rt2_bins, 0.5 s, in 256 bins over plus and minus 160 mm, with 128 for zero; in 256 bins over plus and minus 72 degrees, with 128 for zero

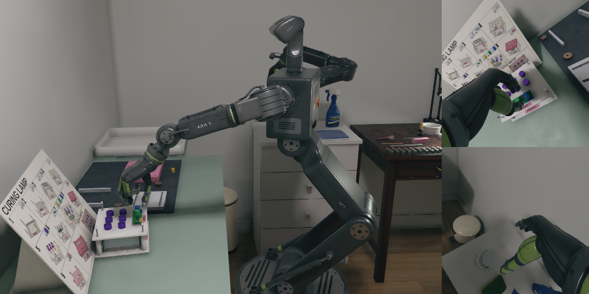R 219 -564 259, 2 -1 -100, 74 -67 2, 96, tips 15 -12 123, 21 106 124, 4 106 125, -13 107 122, -28 104 102. L 356 681 123, 0 0 -100, -88 -48 0, 25, tips 15 -27 125, 24 -66 125, 7 -67 126, -10 -40 66, -22 -39 60. Base. Camera -276 1686 661, 32 -89 -31, -94 -33 -2

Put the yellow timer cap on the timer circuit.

0 128 127 128 128 128 128 0 128 128 128 128 128 128 128 128 128 128 128 128 128 128 128 153 32 128 128 128 122 189 128 128 128 128 128 128 128 128 128 128 128 128 128 128 128 128 128 128
